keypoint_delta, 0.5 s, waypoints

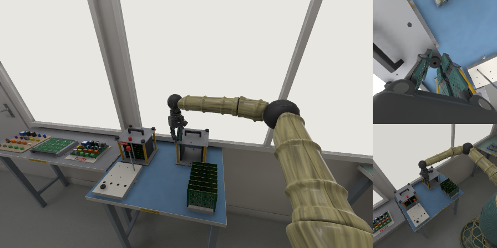R -60 486 717, 0 100 0, -86 0 -51, 23. Base. Camera 1555, 0 48 88, 100 0 0

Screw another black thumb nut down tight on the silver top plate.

R499505500484501476517501525 B500500500
